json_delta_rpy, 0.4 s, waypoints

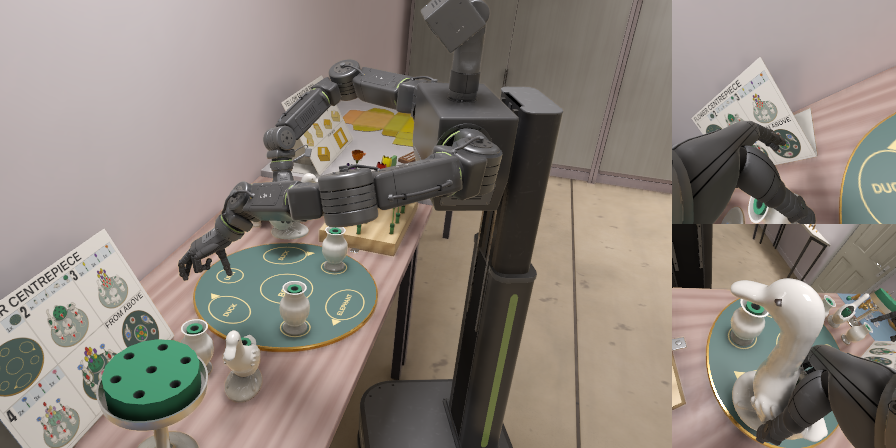R 443 -203 98, -4 -22 -97, -9 97 -21, 63, tips 12 0 105, 18 73 105, 4 77 105, -11 77 102, -23 72 92. L 620 171 137, 1 0 -100, -99 -11 -1, 80, tips 12 7 104, 20 -85 106, 5 -86 105, -8 -34 56, -17 -33 50. Base. Camera 423 1286 864, -7 -88 -48, -100 6 3

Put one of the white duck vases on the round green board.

{"right": {"position": {"x": 14.6, "y": 28.2, "z": -24.7}, "rotation": {"roll": 0.5, "pitch": -0.1, "yaw": 3.0}, "grip": 0.60, "thumb": {"thumb_x": 0.0, "thumb_y": 41.0, "thumb_z": -3.0}, "index": {"index_x": -0.8, "index_y": -28.9, "index_z": -5.8}, "middle": {"middle_x": 0.8, "middle_y": -19.0, "middle_z": -3.0}, "ring": {"ring_x": 2.0, "ring_y": -9.0, "ring_z": 0.0}, "little": {"little_x": -0.2, "little_y": -2.0, "little_z": 0.5}}, "left": {"position": {"x": -0.2, "y": -0.8, "z": 0.3}, "thumb": {"thumb_x": -0.2, "thumb_y": 0.0, "thumb_z": 0.1}, "index": {"index_x": 0.1, "index_y": -0.4, "index_z": -0.1}, "middle": {"middle_x": 0.3, "middle_y": -0.3, "middle_z": 0.4}, "little": {"little_x": -0.3, "little_y": 0.0, "little_z": -0.2}}, "base": {"forward": 0.6, "left": -0.1, "turn_left": 0.0}}
